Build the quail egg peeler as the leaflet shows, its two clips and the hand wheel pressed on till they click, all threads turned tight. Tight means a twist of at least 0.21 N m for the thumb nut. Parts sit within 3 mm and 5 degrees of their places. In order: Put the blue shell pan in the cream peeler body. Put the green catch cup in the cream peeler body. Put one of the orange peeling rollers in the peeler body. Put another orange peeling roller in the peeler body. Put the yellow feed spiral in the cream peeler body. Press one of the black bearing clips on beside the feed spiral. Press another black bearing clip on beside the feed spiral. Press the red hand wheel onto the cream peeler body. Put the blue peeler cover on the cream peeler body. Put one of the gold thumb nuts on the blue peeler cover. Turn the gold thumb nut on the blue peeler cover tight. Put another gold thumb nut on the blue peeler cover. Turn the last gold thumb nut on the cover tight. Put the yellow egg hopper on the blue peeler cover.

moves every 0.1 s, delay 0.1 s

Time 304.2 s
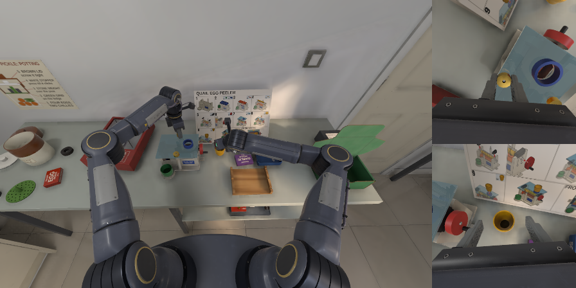C550 R508663387478577560594501534081e595614325 L454659396500600500532500405025e416601328

L500499500500553499500
L500499500500553499500
L500499500500553500500
L500499500500552500500
L500499500500553500500
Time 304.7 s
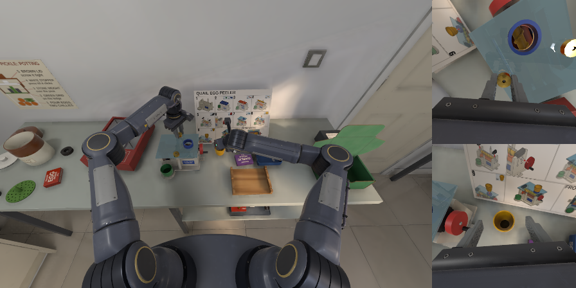C550 R508663387478577560594501534081e595614325 L454659396500600500439500421025e416602328

L500499500500553500500
L500499501500552500510
L500499501500553499500e502507502
L501499501500549499500
L501499501501532500500
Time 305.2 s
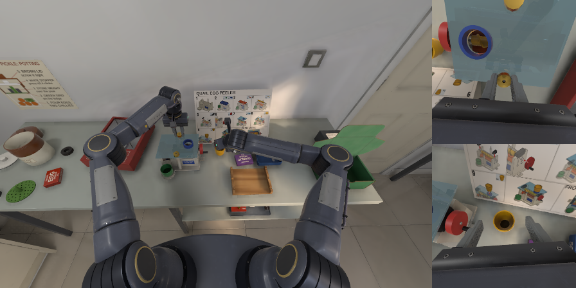C550 R508663387478577560594501534081e595614325 L454659396500600499400500506027e416604328

L500499499500511500500
L499499498500502500500
hold
hold
hold
L500499499500479500500
